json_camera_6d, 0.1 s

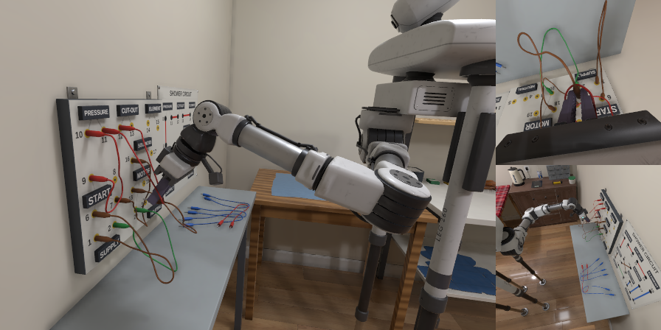R -207 72 617, -61 75 26, -14 22 -97, 10. Base. Camera 1247, 6 -97 -24
{"arm": {"position": [-0.207, 0.072, 0.617], "rotation": [0.776, 0.630, 0.027, -0.142, 0.216, -0.966], "gripper": 0.010}, "base": [0.000, 0.000, 0.000]}

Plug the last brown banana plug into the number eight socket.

{"arm": {"position": [-0.174, 0.062, 0.619], "rotation": [0.783, 0.621, 0.027, -0.141, 0.220, -0.965], "gripper": 0.000}, "base": [0.000, 0.000, 0.000]}
